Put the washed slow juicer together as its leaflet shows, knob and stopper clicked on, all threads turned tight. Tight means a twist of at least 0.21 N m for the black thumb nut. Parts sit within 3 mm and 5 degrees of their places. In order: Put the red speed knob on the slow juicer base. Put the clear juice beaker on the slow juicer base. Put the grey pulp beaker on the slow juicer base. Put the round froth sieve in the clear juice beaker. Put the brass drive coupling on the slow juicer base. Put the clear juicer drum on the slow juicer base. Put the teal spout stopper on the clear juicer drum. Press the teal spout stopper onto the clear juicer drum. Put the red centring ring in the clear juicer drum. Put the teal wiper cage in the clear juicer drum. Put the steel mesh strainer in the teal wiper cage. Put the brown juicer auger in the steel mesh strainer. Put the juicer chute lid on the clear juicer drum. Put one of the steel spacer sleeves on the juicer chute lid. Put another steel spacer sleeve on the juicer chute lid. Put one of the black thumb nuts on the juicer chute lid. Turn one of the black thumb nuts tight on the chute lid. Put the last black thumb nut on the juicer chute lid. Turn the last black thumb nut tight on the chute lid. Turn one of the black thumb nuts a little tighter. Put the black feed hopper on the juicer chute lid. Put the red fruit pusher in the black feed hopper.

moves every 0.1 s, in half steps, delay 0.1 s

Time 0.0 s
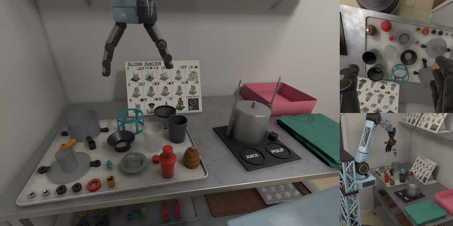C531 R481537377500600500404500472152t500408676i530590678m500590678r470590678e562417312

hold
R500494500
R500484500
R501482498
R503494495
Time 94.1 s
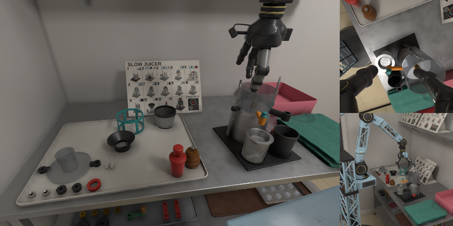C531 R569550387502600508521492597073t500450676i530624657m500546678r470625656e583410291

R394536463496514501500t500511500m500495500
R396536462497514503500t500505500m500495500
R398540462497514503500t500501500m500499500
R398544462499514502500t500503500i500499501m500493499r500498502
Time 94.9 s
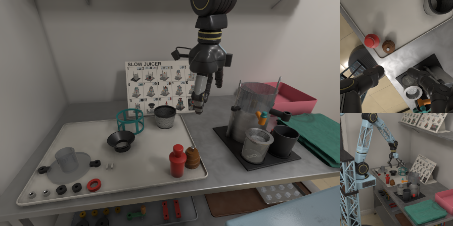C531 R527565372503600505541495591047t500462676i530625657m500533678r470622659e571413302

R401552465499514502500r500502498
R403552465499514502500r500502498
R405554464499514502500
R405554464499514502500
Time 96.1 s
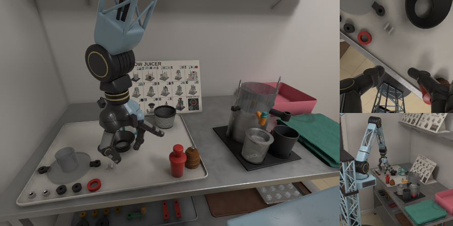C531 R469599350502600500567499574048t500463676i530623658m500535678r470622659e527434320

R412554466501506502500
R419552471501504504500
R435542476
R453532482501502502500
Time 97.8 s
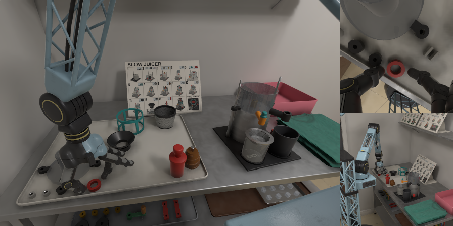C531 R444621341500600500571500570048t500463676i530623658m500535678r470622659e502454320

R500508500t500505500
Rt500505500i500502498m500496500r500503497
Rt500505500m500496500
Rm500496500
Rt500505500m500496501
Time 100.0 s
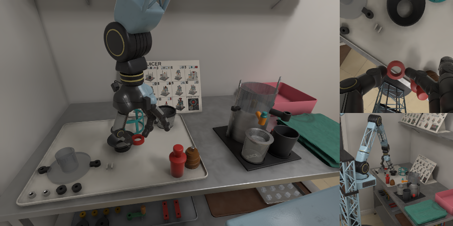C531 R481586359499600500571500571036t500468676i530598676m500528678r470599674e539427318

R593436545
R593438543
R593438545
R593440545499498496500
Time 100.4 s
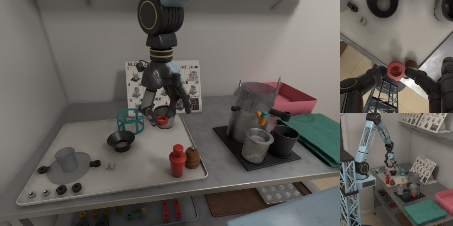C531 R500573368500600501570499572036t500468676i530603673m500528678r470596676e555420313

R595442544
R595446544
R596448548
R598450547501498498500
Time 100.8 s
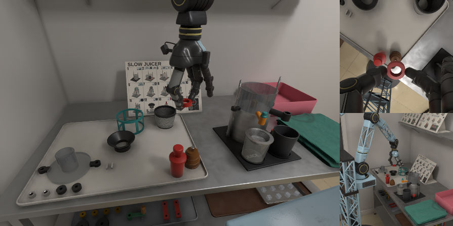C531 R520561377501600501569499572036t500468676i530603673m500528678r470596676e567415306

R600452547
R600456547
R603460548
R603466550499498498500
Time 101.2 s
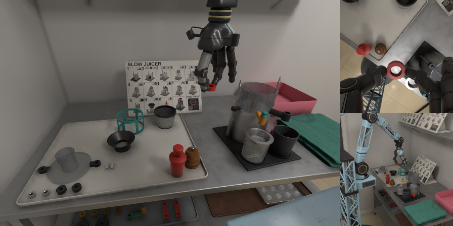C531 R540552386501600502568498573036t500468676i530603673m500528678r470596676e574412301

R605472550
R606480552
R608490551501500498500
R608500551
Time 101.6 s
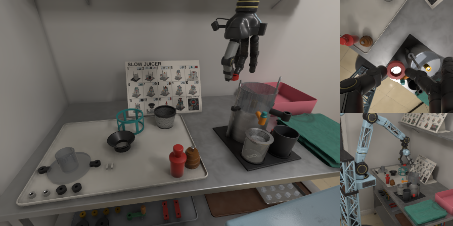C531 R561547397501600501568498574036t500468676i530603673m500528678r470596676e579412301

R607514549501498498500
R605526550
R595546544
R581566538
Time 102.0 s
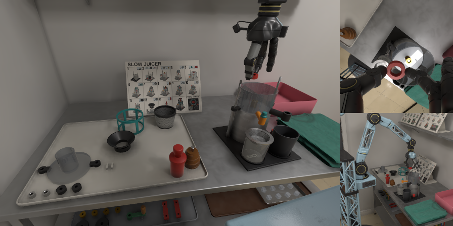C531 R583550407502600502567498574036t500468676i530604673m500528678r470596676e583414309

R559580527
R533580516e518524557
R514568506
R502548501
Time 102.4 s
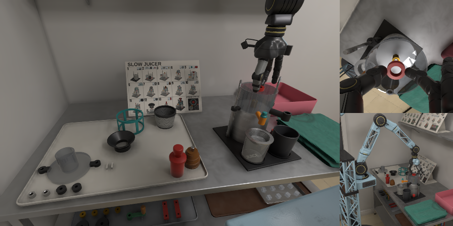C531 R593565412502600501567498574036t500468676i530604673m500528678r470596676e587420322

R500528500
R498510499
hold
hold
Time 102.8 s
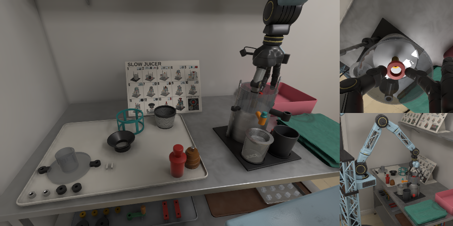C531 R594571412502600502567497574036t500468676i530604673m500528678r470596676e588422326

hold
R498512501
R498522501502500501500
R498522501
R500512500
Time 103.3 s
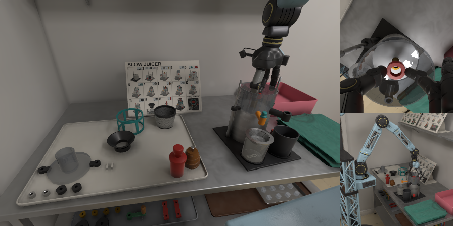C531 R593573412502600503567497574036t500468676i530604673m500528678r470596676e588422327

R499504498
hold
hold
hold
R501502498
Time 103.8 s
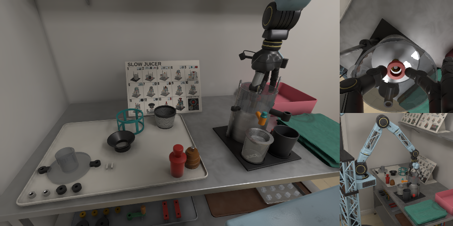C531 R593574412501600503567497574036t500469676i530604673m500528678r470596676e588423328

hold
hold
R499500498
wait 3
Rt500504499i500502499m500494498r500499500
Rt500499500i500501500m500499500r500499500
Rm500501500r500501500
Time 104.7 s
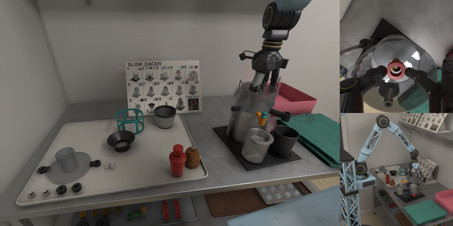C531 R593574411501600503567497574036t500469676i530604673m500528678r470595676e588423328

Rt500499500r500501500
Rt500499500
Rt500498500i500502499m500501500r500501499
Rt500496500i500503498m500503500r500503498
Rt500495500m500504500
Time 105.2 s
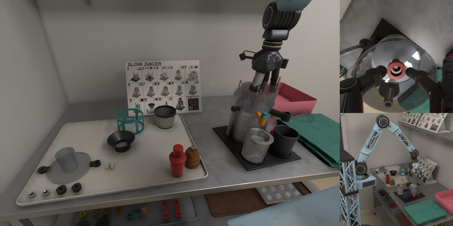C531 R593574411501600503567497574039t500468676i530604673m500530678r470596676e588423328

Rt500495500
Rt500495500m500505500
Rt500495500
Rt500494500m500506500
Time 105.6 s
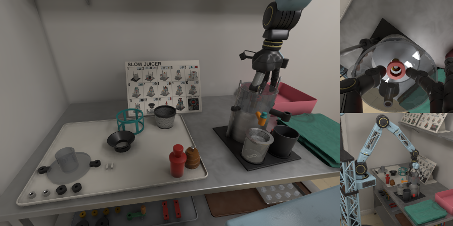C531 R593574411501600503567497574041t500466675i530606672m500530678r470599674e588423328

hold
Rm500507500
hold
Rt500494501m500508501
hold
R499500498m500509501
R499486498t500494501
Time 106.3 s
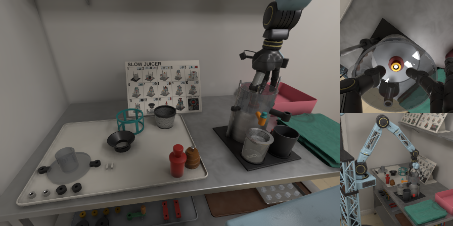C531 R593574411501600503567497574043t500465675i530606671m500531677r470599674e588423328

R498466499m500509501
R494436500
R484412502t500497500i500516488r500521486
R464402504t500496500m500503500
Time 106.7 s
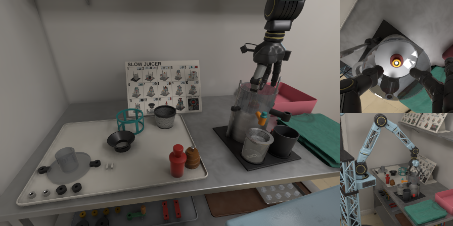C531 R593565411502600503567496574056t500460676i530607671m500539678r470600674e587420323

R438410507t500493500m500505500r500517489
R411440508t500491500i500507494m500508500r500509494
R391470512t500489500i500504496m500510500r500506495
R383498512496500501500t500488500m500511500
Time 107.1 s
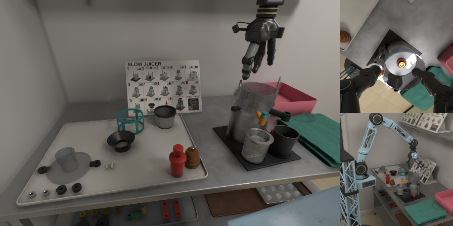C531 R579550412502600504567496574069t500453676i530623659m500545678r470622659e584416314

R381514512t500488500i500502498m500512500
R385526511t500488500i500503497m500512500
R385532511t500488500m500512500
R387536511t500488500i500505496m500511500
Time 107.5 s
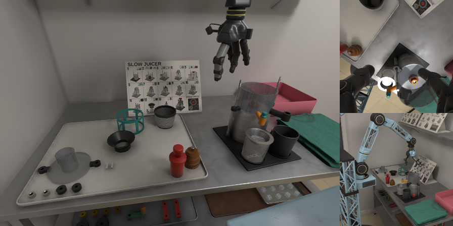C531 R555553415502600502567497574097t500439676i530621660m500560679r470624657e576418319

R386540509t500487499m500511499
R389544510t500486499i500503497m500511499
R391546510499498502500t500488500m500512500
R391548510t500490500m500510500
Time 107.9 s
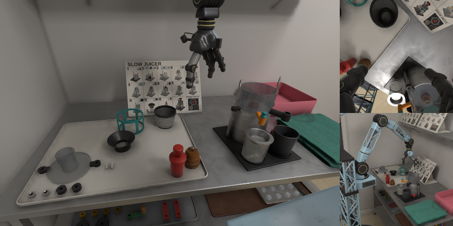C531 R532561417502600502567497574126t500425676i530625657m500573678r470624657e567423327

R393548509t500492500e452538544
R393550509t500496500e450540543
R393550511t500499500
R395552510
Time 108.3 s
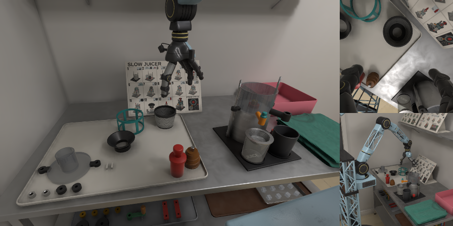C531 R510571419501600501567498575142t500416676i530625657m500581678r470624657e557431336

R394554509501500502500
R394554509
R395556510
R395556510501500502500
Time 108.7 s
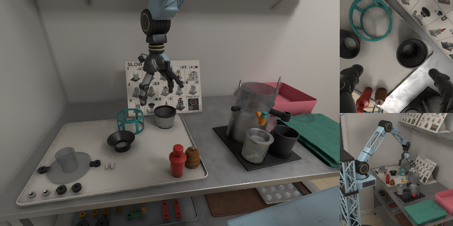C531 R489582421501600500567499575142t500416676i530625657m500581678r470624657e543442344

R397556510
R403552508
R409550509
R425542506
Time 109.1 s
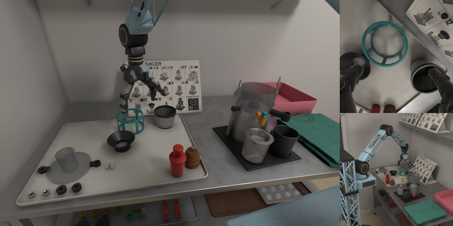C531 R468593423501600500567499574142t500416676i530625657m500581678r470624657e529455350

R445534505
R468524503501500502500
R484516502
hold
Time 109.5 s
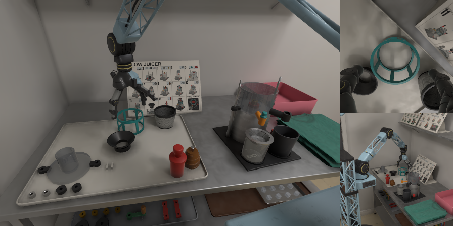C531 R458600424501600500567499574142t500416676i530625657m500581678r470624657e521464352

hold
hold
R502500499
hold
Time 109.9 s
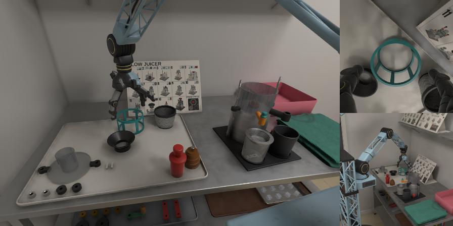C531 R458600424501600500567500574142t500416676i530625657m500581678r470624657e521465353

hold
R502508501e504506507
R502518501e503510512
R502526501
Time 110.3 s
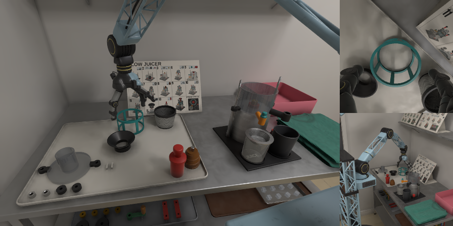C531 R458601424501600500567500575142t500416676i530625657m500581678r470624657e521465353

R501526502t500502500m500498500
R500524500t500506500m500495500
R500518500t500509500m500491500
R502508499t500510500m500490500
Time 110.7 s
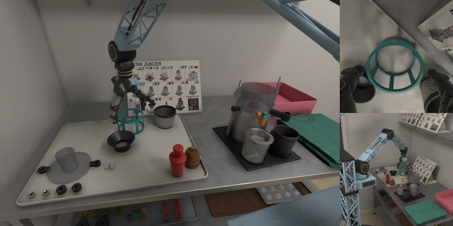C531 R458607424501600500567500575134t500420676i530625657m500578678r470624657e520468355

Rt500508500m500495500
Rt500494500m500495500
Rt500496501i500499501m500496501r500499501
R500500500t500500501i500493506m500491501r500495504
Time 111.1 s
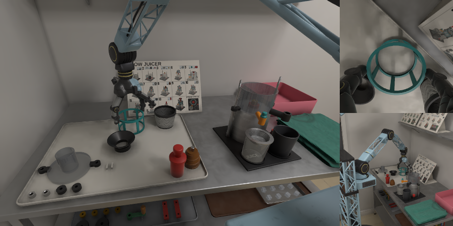C531 R458607424500600500567500575124t500423676i530625657m500570678r470624657e520469355

Rt500510501m500485501r500493506
Ri500492506r500492506
Rt500510500i500492506m500487500r500492506
Ri500492506r500492506
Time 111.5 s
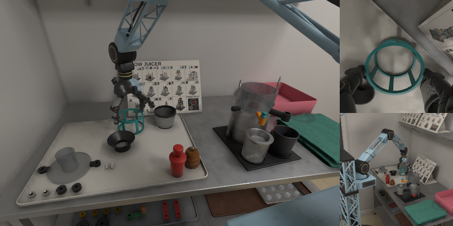C531 R458607424501600500567500574119t500424677i530617663m500567678r470617663e520469355

R500492500t500509501i500492505r500492505
R500478500i500492505m500486501r500492505
R504460499i500492505m500487501r500492505
R508442500t500508501i500492505m500488501r500492505
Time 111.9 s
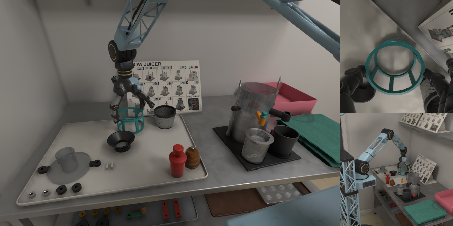C531 R458605424500600500567500575119t500425676i530607670m500567678r470607669e521468355

R520426499t500507501i500492505m500489501r500492504
R537410498i500494503m500490501r500492504
R557406495r500494503
R571410493m500487501
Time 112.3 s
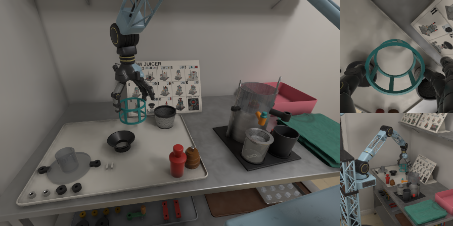C531 R463589424500600501567499574119t500425676i530598675m500567678r470598675e526459351

R581420492t500508502i500498501m500486501r500498501
R587428492i500497501
R593434493t500509502
R597436492
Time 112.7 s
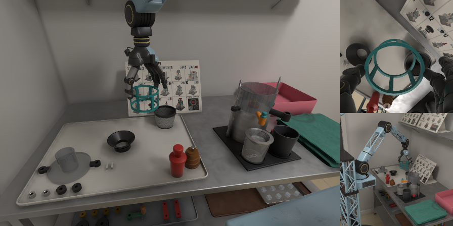C531 R480573422500600501567500574119t500424676i530595676m500567678r470595676e537444344

R597438492e568450469
R597440492
R600442493
R597442492
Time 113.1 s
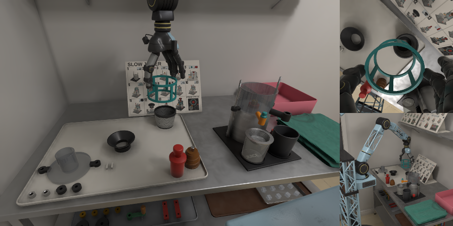C531 R499561421500600501567500575119t500424676i530594676m500567678r470595676e551433337

R597442490
R599442491
R602444493
R601446491
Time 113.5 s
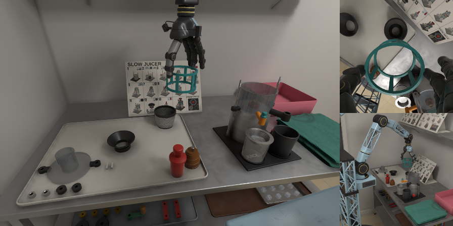C531 R519549419500600501567500575119t500424676i530594676m500567678r470595676e562425328

R601448491
R602448493
R602450493
R604452492
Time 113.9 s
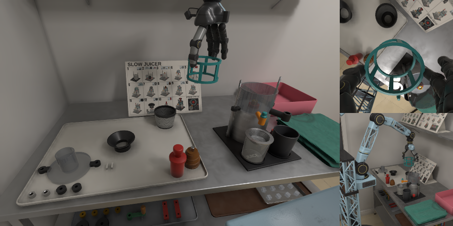C531 R540539417500600501567500575119t500424676i530594676m500567678r470595676e571419319

R605456490
R607458491
R607462491
R609468490
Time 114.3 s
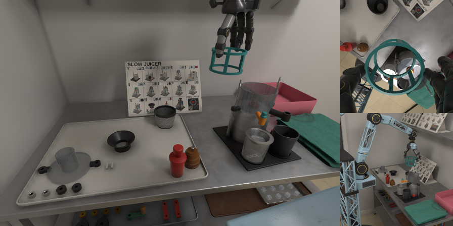C531 R561530415500600500567500575119t500424676i530594676m500567678r470595676e578415310

R609480490
R611494490
R602518493
R585544493
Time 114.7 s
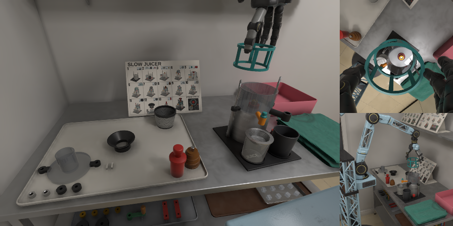C531 R584527413500600500567500575119t500424676i530594676m500567678r470595676e583413306

R559564496
R531570498
R510560499
R502544499
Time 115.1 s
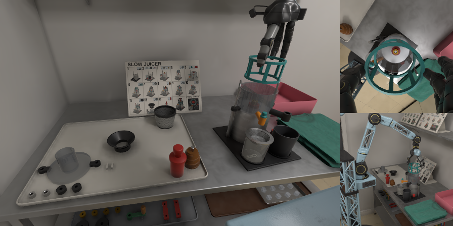C531 R594539412500600500567500575119t500424676i530594676m500567678r470595676e586415310

R502524499
hold
hold
hold
